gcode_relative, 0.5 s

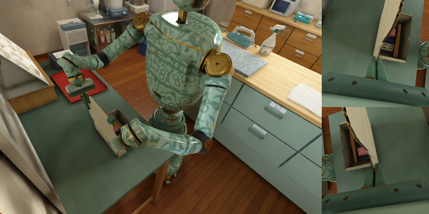R 499 -107 151, -2 49 -87, 100 -2 -3, 3. L 503 150 152, -1 -49 -87, -100 2 1, 2. Base. Camera 712 505 785, -54 -45 -71, -73 68 12

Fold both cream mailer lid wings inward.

T1 G91 G1 X-4.3 Y0.3 Z0.3 A-0.1 B0.0 C-8.3 S0.5
T2 G91 G1 X-4.2 Y-1.0 Z-0.1 A0.0 B0.0 C8.3 S0.5
